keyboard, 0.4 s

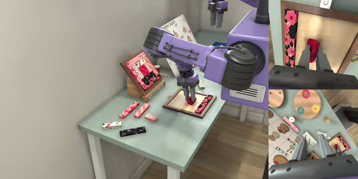R 408 424 1392, 0 100 1, 45 0 -89, 35. L 235 706 1122, 16 98 -10, -82 19 53, 21. Base. Camera 737, -3 50 87, 100 6 0

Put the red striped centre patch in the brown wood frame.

L> a8 f2 w5 z20
